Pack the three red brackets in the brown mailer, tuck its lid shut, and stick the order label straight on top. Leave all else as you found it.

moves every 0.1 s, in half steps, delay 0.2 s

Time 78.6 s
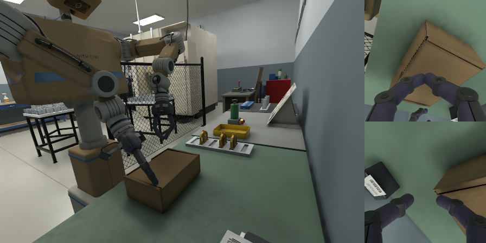C516 R477568344554577465475554581030t500476646i500523647e410474341 L478561409501592461600497495000t500505646i500494646e492461476

R510502469474476491500e487518488 L503500500502528493500e503514503
R510500472474476491500e489516491 L503500500503526492500
R509500471475476490500e491510490 L503500500503526492500
R509502471475474490500e489514491 L503500500502528490500
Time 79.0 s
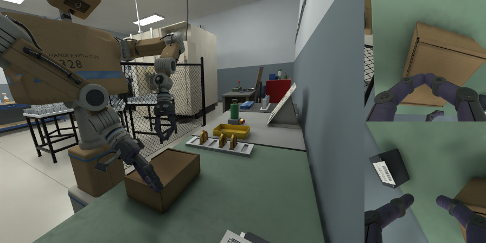C516 R481568338565566462466570563030t500476646i500523647e408477338 L479561408498593463596492475000t500505646i500494646e492462476

R510500469475474490500e495514497 L503500500500528492500e499506499
R509500471475476490500e496516501 L503500500502526493500e501514501
R510500475478478490500e488524495 L504500502502524493500
R507498481483484493500e484528491 L503498500500518494500
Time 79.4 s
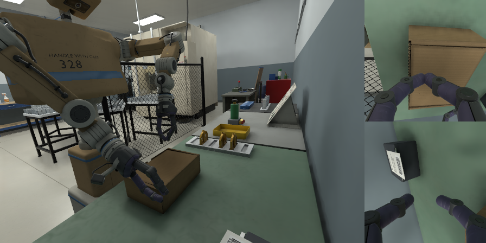C516 R483569331575555463461582542030t500476646i500523647e406480336 L480562408496593465589487456000t500505646i500494646e492462476

R502498487489490497500e485522492 L500498500502512496500
R499498496495494497500
R497498500
hold
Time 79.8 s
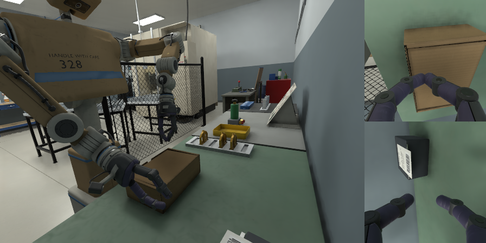C516 R485569328580549465461587531030t500476646i500523647e403483335 L481562408496594466583485447000t500505646i500494646e492462475

hold
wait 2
R500498500
R503498500
hold
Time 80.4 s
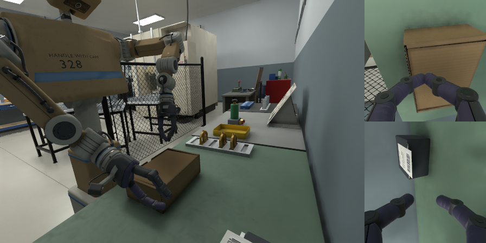C516 R485569328580548465461587531030t500476646i500523647e403484335 L481562408496594466584485447000t500505646i500494646e492462475

hold
hold
R499496501 B502500500
B508500500
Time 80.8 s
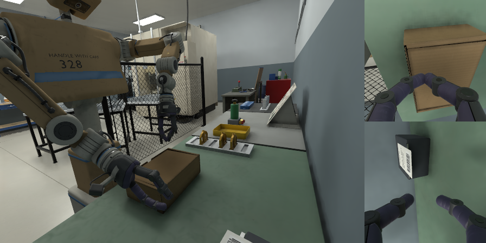C516 R485569328580549465461587531030t500476646i500523647e403484335 L481562408496594466584485447000t500505646i500494646e492462475

B517500500
B525500500
B530499500
B532499499
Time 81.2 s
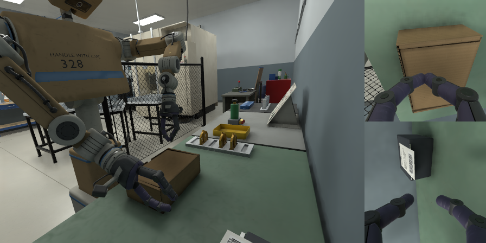C516 R491569324580548465461587531030t500476646i500523647e409484332 L486562404496594466584484447000t500505646i500494646e498462471

B533500499
B529500500
B524499500
B515500500
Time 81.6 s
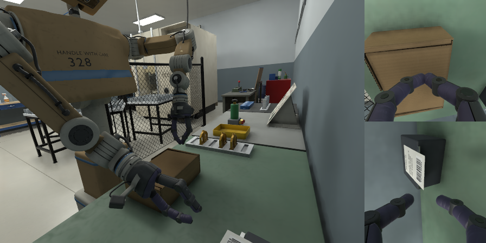C516 R503570317580549465461587531030t500476646i500523647e420484324 L498562397496594466584485447000t500505646i500494646e509462464

B507500500
hold
hold
hold
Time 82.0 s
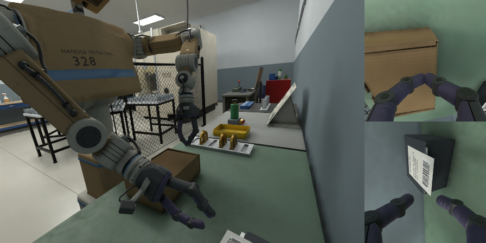C516 R506569315580548465461587531030t500476646i500523647e423483322 L501562395496594466584485447000t500505646i500494646e512461462

hold
hold
hold
hold
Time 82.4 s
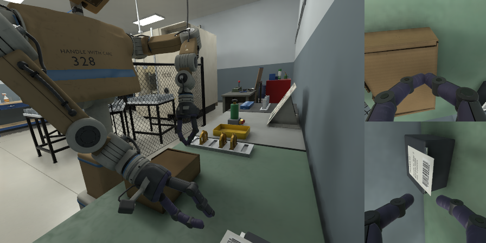C516 R506569315580549465461587531030t500476646i500523647e423484322 L501562395496594466584485447000t500505646i500494646e512462462

R502504496
R509512489e495526510
R517520483e492540512
R521524476e489548518
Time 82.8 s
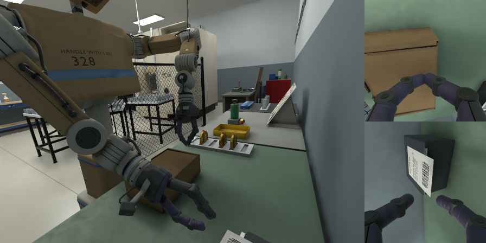C516 R507571314580548465461587531030t500476646i500523647e423486323 L501562395496594466584485447000t500505646i500494646e512462462

R520522477e490548522
R515516478e492542524
R511510485e492534521
R505506490
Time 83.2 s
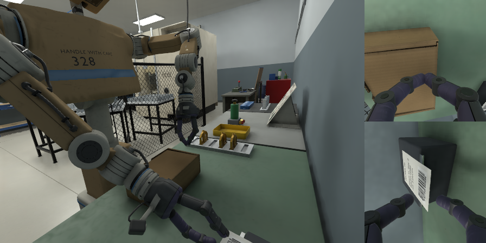C516 R512576308580549465461587531030t500476646i500523647e421495327 L501562395496594466584485447000t500505646i500494646e512462462

R502500496
hold
hold
hold
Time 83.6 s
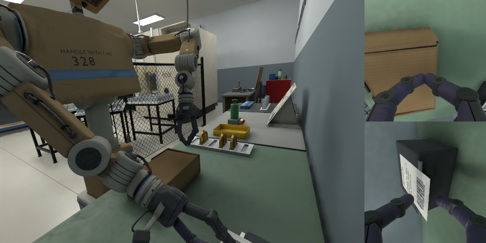C516 R513578307580549465461587531030t500476646i500523647e420498328 L501562395496594466584485447000t500505646i500494646e512462462

Rt500506500i500494500
hold
Rt500506500
Rt500506500i500494500
Rt500506500i500494500
Rt500506500i500494500
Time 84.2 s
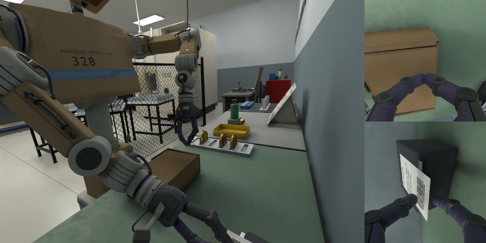C516 R513578307580549465461587531019t500482646i500518647e420498328 L501562395496594466584485447000t500505646i500494646e512462462

Rt500506500i500494500
Rt500506500i500494500
Rt500506500i500494500
Rt500501500i500494500
